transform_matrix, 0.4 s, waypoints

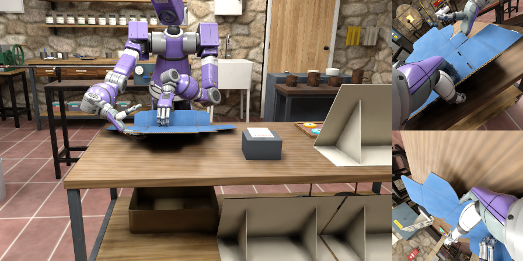R 657 -174 82, 16 97 19, 29 14 -95, 96, tips 15 -12 123, 19 98 127, 4 107 125, -12 107 121. L 456 -86 20, 0 -5 -100, -98 20 -1, 45, tips 15 -17 124, 21 -78 125, 4 -76 125, -13 -77 122. Base. Camera 1902 -138 416, -95 14 -29, 14 99 1
right matrix: 0.946 0.286 0.156 0.657 -0.201 0.135 0.970 -0.174 0.256 -0.949 0.185 0.082; gripper: 0.096; thumb: 0.015 -0.012 0.123; index: 0.019 0.098 0.127; middle: 0.004 0.107 0.125; ring: -0.012 0.107 0.121
left matrix: -0.197 -0.980 0.002 0.456 -0.979 0.196 -0.050 -0.086 0.049 -0.012 -0.999 0.020; gripper: 0.045; thumb: 0.015 -0.017 0.124; index: 0.021 -0.078 0.125; middle: 0.004 -0.076 0.125; ring: -0.013 -0.077 0.122
base: 0.000 0.000 0.000

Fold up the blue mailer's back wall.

right matrix: 0.859 0.512 -0.004 0.635 -0.072 0.127 0.989 -0.166 0.507 -0.850 0.146 0.098; thumb: 0.014 -0.011 0.123; index: 0.021 0.096 0.127; ring: -0.012 0.107 0.122
left matrix: -0.198 -0.980 -0.024 0.455 -0.979 0.199 -0.047 -0.085 0.051 0.014 -0.999 0.009; gripper: 0.052; index: 0.021 -0.082 0.126; middle: 0.005 -0.086 0.129
